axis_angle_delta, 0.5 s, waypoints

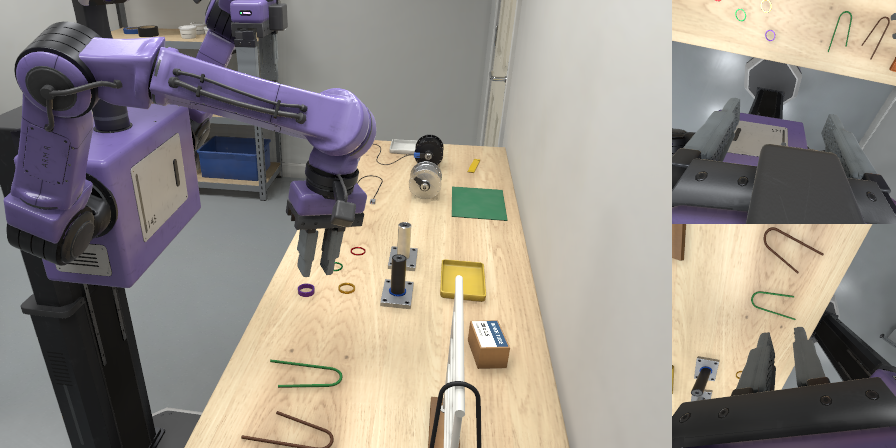R 487 -255 242, -17 0 -99, -84 -53 15, 24. L 356 -46 449, 0 0 -100, 0 -100 0, 94. Camera 641 -932 670, -16 87 -47, 98 18 -1

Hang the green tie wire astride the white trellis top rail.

right position: 0.0 4.4 -12.5; rotation: 0.13 -0.12 0.99 48.1
left position: 0.0 0.0 0.0
